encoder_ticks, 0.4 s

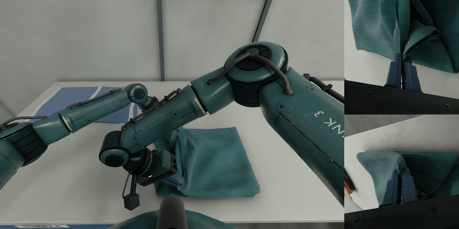R joints 99 -14 -118 94 107 -99 101, 305 -16 905, 0 -65 -76, -1 76 -65, 4. L joints 66 25 -73 81 94 -62 29, 513 -17 905, 0 -64 -77, 30 74 -61, 4. Torso joints 400. Base. Head 0 42. Camera 113 0 1335, 74 0 -67, 0 -100 0
3179,1890,700,3114,3267,923,3194,4,2798,2332,1212,2971,3115,1347,2375,4,400,0,0,2048,2048,2525

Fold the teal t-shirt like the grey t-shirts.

3136,1851,673,3052,3251,926,3182,1,2762,2345,1219,2948,3129,1366,2453,2,400,0,0,2048,2048,2523
